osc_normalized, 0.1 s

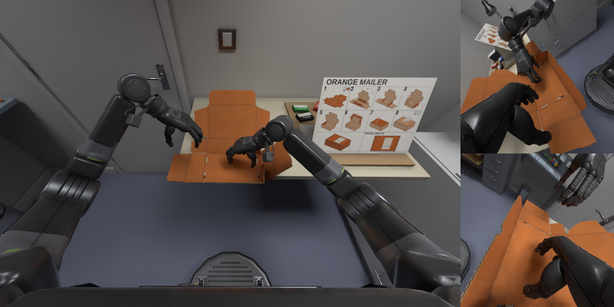R 461 -45 919, 0 0 -100, 27 96 0, 73, tips 15 3 124, 23 91 126, 6 91 125, -10 40 66, -21 39 59. L 468 164 1023, -1 9 -100, -8 99 9, 73, tips 15 -3 124, 21 -90 125, 4 -90 126, -12 -92 121, -28 -93 108. Base. Camera 73 0 1444, 64 0 -77, 0 -100 0

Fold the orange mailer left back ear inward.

[0.001, 0.000, -0.049, 0.000, 0.000, 0.000, -0.52, 0.000, 0.000, 0.000, 0.000, 0.000, 0.000, 0.000, 0.000, 0.000, 0.000, 0.000, 0.000, 0.000, 0.000, 0.000, 0.000, 0.000, 0.000, 0.000, 0.000, 0.000, -0.52, 0.000, 0.000, 0.000, 0.000, 0.000, 0.000, 0.000, 0.000, 0.000, 0.000, 0.000, 0.000, 0.000, 0.000, 0.000, 0.000, 0.000, 0.000]
